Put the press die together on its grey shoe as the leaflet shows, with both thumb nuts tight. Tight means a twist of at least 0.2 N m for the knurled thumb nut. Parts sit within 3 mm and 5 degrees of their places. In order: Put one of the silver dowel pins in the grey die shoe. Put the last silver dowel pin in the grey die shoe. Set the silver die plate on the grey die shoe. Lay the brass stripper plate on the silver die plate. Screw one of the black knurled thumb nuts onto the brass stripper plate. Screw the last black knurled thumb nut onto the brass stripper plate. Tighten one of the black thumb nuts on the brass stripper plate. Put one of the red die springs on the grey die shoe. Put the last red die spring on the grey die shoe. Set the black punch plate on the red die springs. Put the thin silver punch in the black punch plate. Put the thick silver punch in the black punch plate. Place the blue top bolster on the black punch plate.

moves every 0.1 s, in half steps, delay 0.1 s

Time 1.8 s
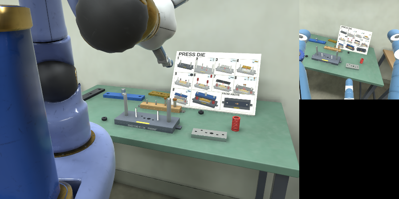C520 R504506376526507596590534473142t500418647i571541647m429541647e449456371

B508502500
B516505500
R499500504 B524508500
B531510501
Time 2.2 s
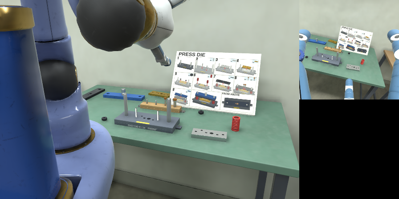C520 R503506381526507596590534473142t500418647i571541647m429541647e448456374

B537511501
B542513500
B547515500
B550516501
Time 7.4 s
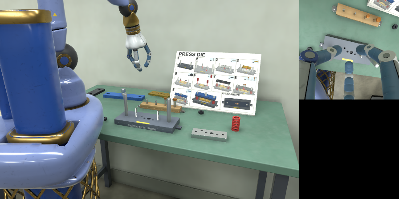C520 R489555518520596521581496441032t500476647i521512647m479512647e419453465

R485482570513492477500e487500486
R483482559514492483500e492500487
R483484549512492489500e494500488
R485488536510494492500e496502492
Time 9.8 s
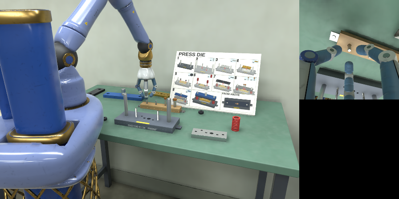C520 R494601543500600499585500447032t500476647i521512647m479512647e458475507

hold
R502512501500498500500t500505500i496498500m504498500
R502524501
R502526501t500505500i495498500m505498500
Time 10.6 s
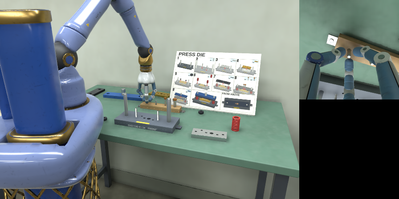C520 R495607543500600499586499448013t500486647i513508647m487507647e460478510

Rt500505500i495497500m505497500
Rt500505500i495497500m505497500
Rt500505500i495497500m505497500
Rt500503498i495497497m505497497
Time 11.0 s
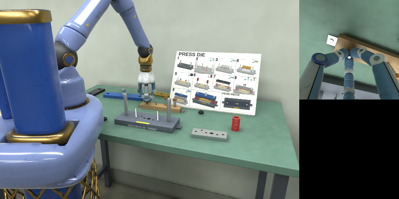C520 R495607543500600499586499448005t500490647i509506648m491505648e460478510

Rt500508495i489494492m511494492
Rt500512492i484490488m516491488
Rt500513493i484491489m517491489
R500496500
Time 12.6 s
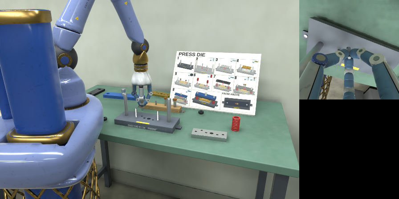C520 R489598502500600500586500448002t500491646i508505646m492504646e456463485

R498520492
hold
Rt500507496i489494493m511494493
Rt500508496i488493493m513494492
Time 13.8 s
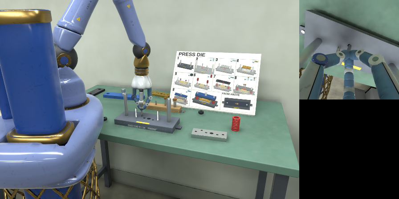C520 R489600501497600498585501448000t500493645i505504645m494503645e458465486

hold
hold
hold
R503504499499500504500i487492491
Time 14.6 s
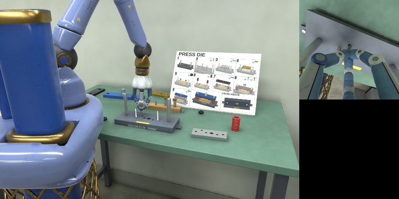C520 R489600501495600498585504448000t500491646i506504647m493503647e459465486

Rt500505499i494496496m507497496
Rt500510495i487493491m513493491
R506504502499500504500t500513493i484491488m517491488
R510504500501502513500t500512494i484491489
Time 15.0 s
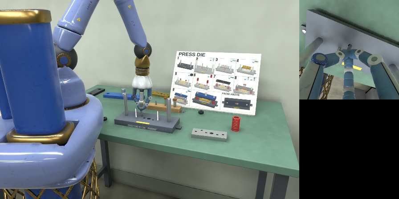C520 R489600501494600498586504448000t500492645i505503646m494502646e459465486

R513504499502504521500
R513504499504508522500t500510496i487492491m514492491
R508506498503516517500t500510495i486491490m515492490
R502506497504526508500t500511494
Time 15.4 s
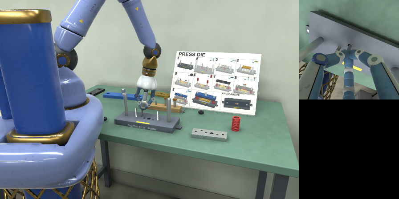C520 R491600501480598500582517445000t500493645i505503646m494503646e465468484

R499506497504532501500m515491489
R498504496504536498500t500510495i486491490
R498504496503538499500m515491490
R498504496504538501500t500508496i488493492m512493492
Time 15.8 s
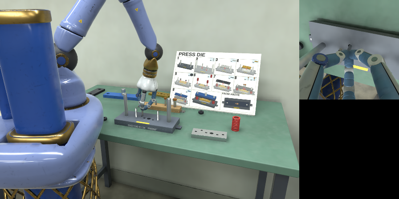C520 R490600500480598509564520426000t500493645i505503646m495503646e466468480

R499504497506538499500t500504499i494496496m507496496
R499504497504536498500t500503499i495496497m506496496
R497504498503534499500i494496496
R497506498504532501500t500505498i492495495m509495495
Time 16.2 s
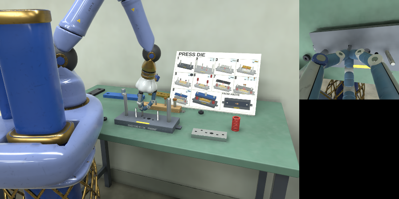C520 R490600500484597517543522412000t500493645i506504646m494503647e465467477

R497506498504532501500t500506497i491494494m510495494
R498504499503532499500i490494494m511494493
R497504501501524498500t500507496i489493492m512493492
Rt500508496i488492492m512492492
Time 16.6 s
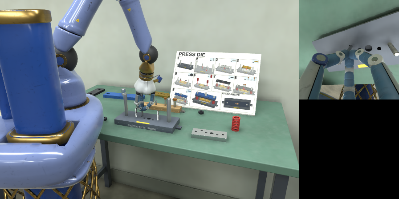C520 R490600499487597522525524406000t500493645i505504646m495503646e465466475

R500504500t500509496i487492492m513492491
Rt500506497i490494494m510494493
Rt500507497i489494493m512494493
R501506498506500502500t500508496i488493492m513493492
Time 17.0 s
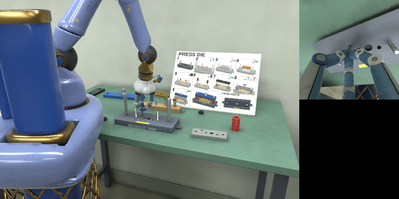C520 R490600499488597522523525406000t500493645i506503646m494503646e464466475

R499506494514500500500i487492491m514493491
R500506490520498499500t500510495i486492490m515492490
R500506490523496499500i485491490m516491490e522514430
R502506494517488500500t500511495m516491489e521514449
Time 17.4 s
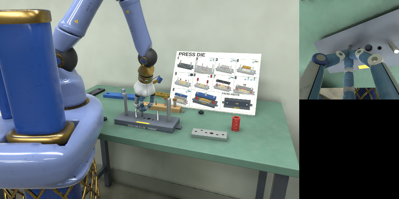C520 R489600498488594532524534409000t500493645i505503646m494503646e466467468

R504504498508478498500
R505504503501468498500i486491490
R504504505498464499500
R504504505498462499500
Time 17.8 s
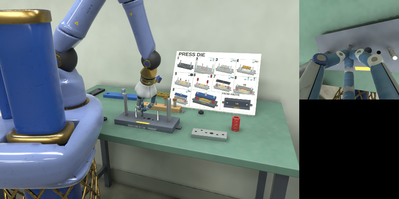C520 R490601497483592535540539417000t500493645i505503646m494503646e469468463

R504504505498462499500
R504504505498462499500t500511494
R504504505497464501500
R504504505497468501500
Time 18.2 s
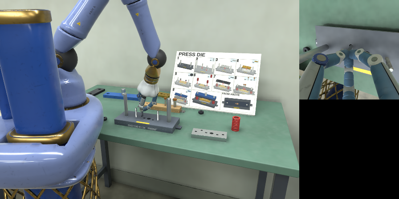C520 R490601498474592527563538432000t500493645i505503646m494503646e472470467

R504504505498472499500
R502504504498482499500
R501504503498492499500
hold
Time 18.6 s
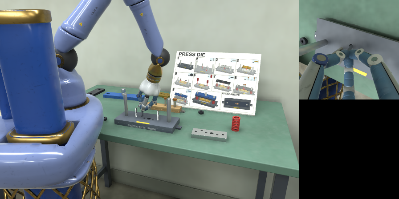C520 R491601498471593523572537441000t500493645i505503646m494503646e473471469

hold
R499504497506512502500
R499504494513524506500
R498506492516530509500
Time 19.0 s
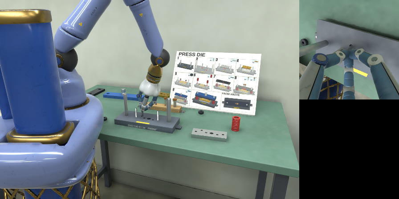C520 R491601498471591529566541437000t500493645i505503646m494503646e473472466

R499506494516530509500
R498504496516532509500
R498504496516532509500t500510495
R497504493514530507500t500506497i491494494m510495494e507514444
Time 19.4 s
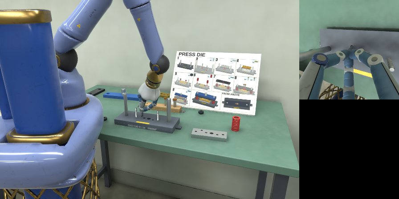C520 R490601497473586543550551430000t500493645i505503646m494503646e475473459

R499504494517530507500t500503498i494497496m507497496
R498504496517532507500t500504498i493496496m508496496
R498504496516532509500t500506498i491495495m509495495
R496502495516530509500t500507497i490494494m510495494
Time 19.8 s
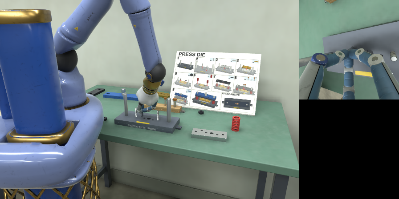C520 R490601496480579558531562428000t500492646i506503646m494503647e476476448

R497502498513524506500i489494493m511494492
R500502500508514503500t500508496i488493493m513493492
Rt500509495i487493491m514493491
Rt500510495i486492491m515492491
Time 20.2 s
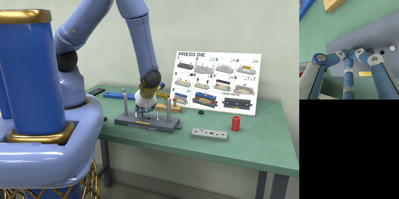C520 R490601496486573566518568429000t500492646i506503646m494503646e476479440

R500500500t500511494i485491490m516492490
R499500502i484491489m517491489
R498500506
R499502509i485491490m516492489
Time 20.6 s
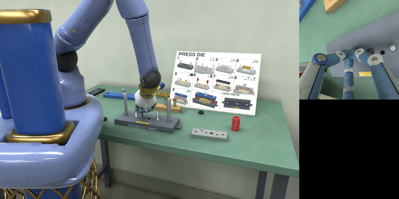C520 R490601496486573567518568429000t500493646i505503646m494503646e476479439

R499504509t500506497i490495494m511495493
R497508508t500503499i494499497m507498496
R498508506
R499508504
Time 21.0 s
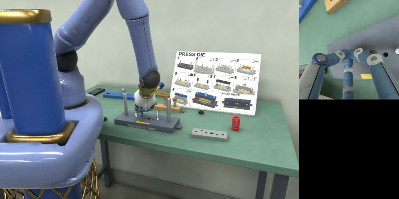C520 R489602498485573567518568429000t500491646i505501646m493502646e476479439

hold
Rt500507497i493498496m509497495
Rt500508496i491497495m510496494
Rt500509496i490496495m511496494
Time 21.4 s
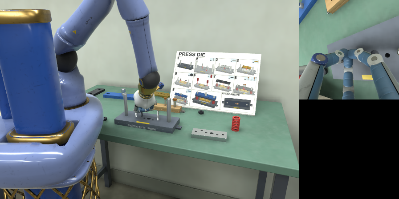C520 R489602498485573567518569430000t500490647i506502646m493502646e477480439

R505504496t500510495i489495494m512495493
R507504490i488495493m513495492
R506504487t500511494i487494492m514494491
R505504489t500512494i486494491m515494491
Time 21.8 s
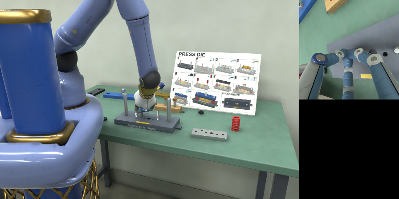C520 R489602496485573567518568429000t500491646i505501646m494501646e476479439

R503502495t500507497i492497495m509497495
R503498499t500505498i495498497m506498497
Rt500505497i494497496m507497496
Rt500502499i498499499m503499498
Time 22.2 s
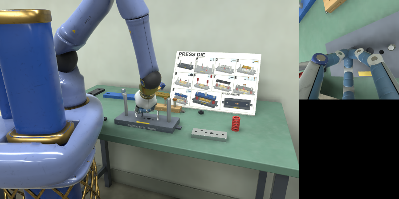C520 R490601496486573567518568429000t500491646i506502646m493502646e476479439

hold
Rt500502499
Rt500497500i497499498m504498498
Rt500495499
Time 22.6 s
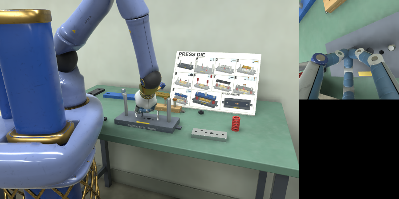C520 R490601496486573567518568429000t500490646i506502646m493502646e476479439

Rt500495499i496499498m505499498
Rt500495499m505499498
Rt500493500
Rt500493501m505499498
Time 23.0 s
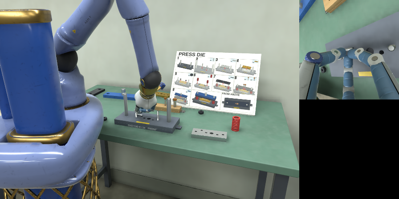C520 R490602496486573567518568429003t500484645i506502646m493502646e476479439

Rt500492501
Rt500493501
hold
Rt500498500
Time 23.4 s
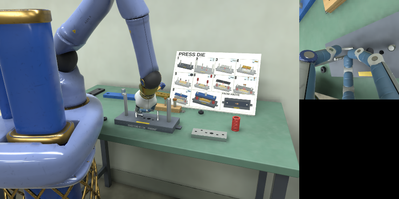C520 R490602496486573566518568429009t500474647i506502646m494502646e476479439

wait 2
R498474503494502501500
R497446505485508504500
R489432512465518508500
R485430519450528509500
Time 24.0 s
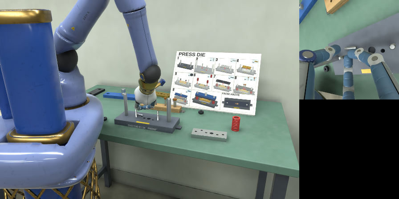C520 R490596496486576563516564425010t500473646i506502646m494502646e471472445

R484432523443534509500
R484434523442538506500
R485442521443538502500
R488450521445538499500
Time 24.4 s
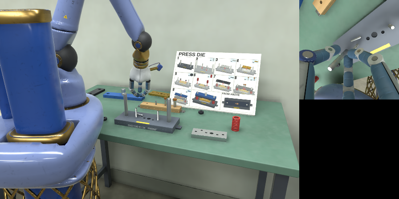C520 R486582499493595532492531405010t500473646i506502646m494502646e446457467

R493472517457530495500
R496494509472520495500
hold
R499502502496502499500
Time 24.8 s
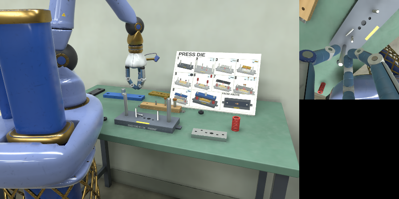C520 R485576501500600501471501404010t500473646i506502646m494502646e436454472

hold
hold
Rm504500498
Rt500492503i505505503m495505503
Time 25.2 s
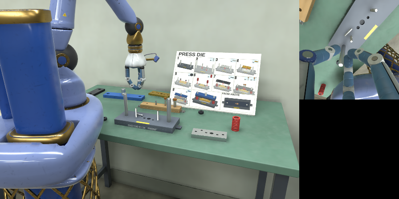C520 R484576502500600500471500404010t500473646i506502646m494502646e436454473

Rt500475505i524516508m477515507
Rt500458503i547528506m452529505
Rt500458498i549528501m447531499
Rt500471495i537521496m459524494
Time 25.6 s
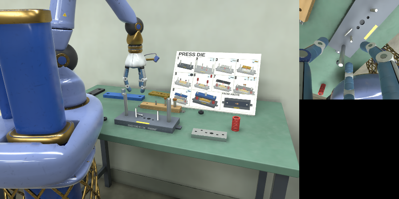C520 R484576502500600500471500404082t500440652i538522654m462522654e436454473

Rt500486496i525515493m476514493
hold
hold
Rt500498499
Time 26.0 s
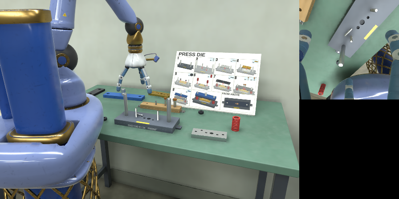C520 R484576502500600500471500404142t500419647i569540648m430540647e436454473

hold
Rt500511500i496497500m505497500
R500502500499502502500t500514500i491494499m510494500
Rt500512500i491495499m510494500
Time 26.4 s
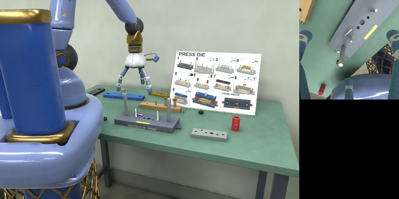C520 R484577502500600500470500405132t500428647i566538647m435537647e437455473

R500504500t500507500i491495500m509495500
R500506500t500505500i490495500m510495500
R500508500t500505500i490494500m510495500
R500510500t500505500i490495500m510495500
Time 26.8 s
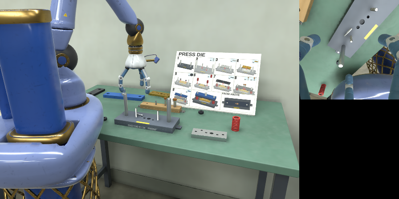C520 R484578502499600500470500405108t500436647i553531647m447531647e438455473

R500510500t500506500i490494500m510494500
R500512500t500507500i490494500m510494500
R500514500t500508500i490494500m510494499
R500514500t500508500i490494495m510494494
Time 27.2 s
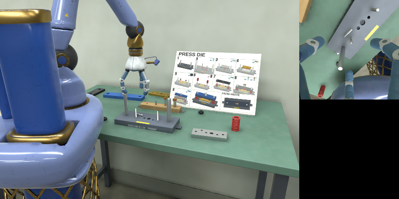C520 R484580502499600500470500405087t500443647i543525647m458525647e440455474

R500514500t500508500i490494491m510494490
R500516500t500508500i490494487m511494488
R500518500t500511494i490494490m510494491
R500518500t500512490i490495494m509494495
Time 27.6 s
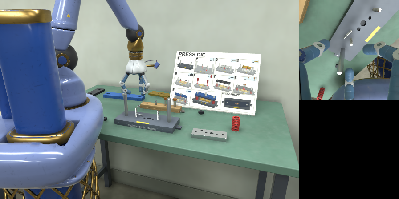C520 R484584502499600500470500405059t500454647i529517636m472517635e442456475

R500518500t500511488i491495498m508495498
R500518500t500512492i495497500m505497500
R502518501t500509495i497498500
R500518500t500507498e522508500
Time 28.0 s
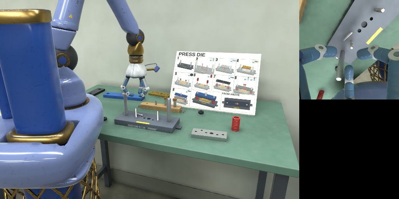C520 R485588502499600500470500405034t500470634i520512633m480511633e446457477

R500518500t500506499
R501518498t500502498i494496497m506497497
R500516500t500502500i499500500m501500500
R500516500t500502499i497498499m503498498
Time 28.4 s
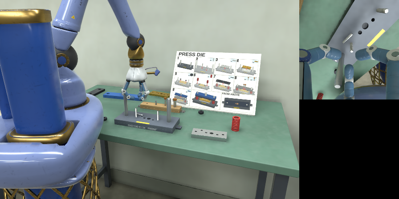C520 R485592502499600500470500405026t500476632i517510631m483510632e450459478

R498516499t500502501i503502501m497501501
R500516500i502501501m498501501
R500514500
R500514500
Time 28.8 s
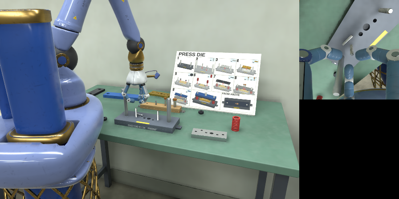C520 R485595502499600500470500405026t500478632i518511632m482510632e453460479

R500512500
R500512500
R500510500
R500508500
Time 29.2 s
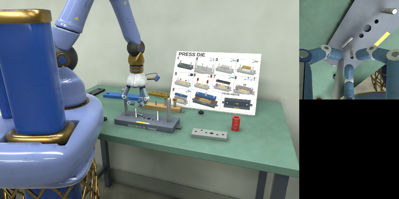C520 R485598502499600500470500405027t500478633i518511632m481511633e455462481

R500506500
R500504500
R500504500
R500502500
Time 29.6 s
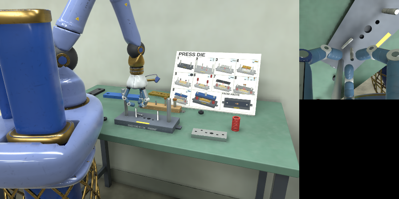C520 R485599502499600500470500405027t500478633i518511632m481511633e457463482

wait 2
R500502500
R499506502
R499510502
R499512502
